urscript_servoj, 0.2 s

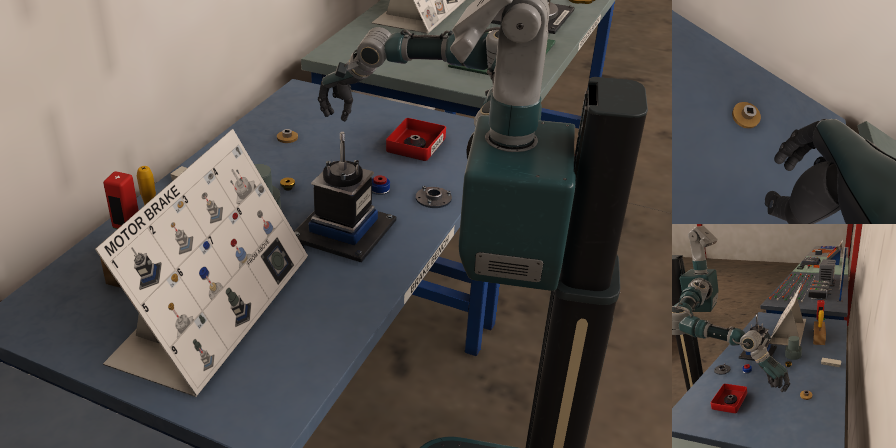R joints 62 90 -71 77 81 -45 19, 491 -627 831, 1 1 -100, 90 -43 1, 32, tips 15 24 124, 23 71 126, 6 71 125, -10 40 66, -22 39 59. Torso joints 579. Base. Camera 28 1186 1803, 21 -79 -57, -97 -24 -2
servoj([1.0807, 1.5634, -1.2327, 1.3490, 1.4123, -0.7871, 0.3253])
rq_move(170)
set_thumb([0.015, 0.024, 0.124])
set_index([0.023, 0.071, 0.126])
set_middle([0.006, 0.071, 0.125])
set_ring([-0.010, 0.040, 0.066])
set_little([-0.022, 0.039, 0.059])
set_torso([0.579])
set_base([0.000, 0.000, 0.0000])

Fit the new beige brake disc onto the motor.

servoj([1.1243, 1.3895, -1.1874, 1.2027, 1.2487, -0.8759, 0.4544])
set_thumb([0.016, 0.023, 0.124])
set_ring([-0.010, 0.040, 0.065])
set_little([-0.021, 0.039, 0.059])
set_base([0.000, 0.000, 0.0001])
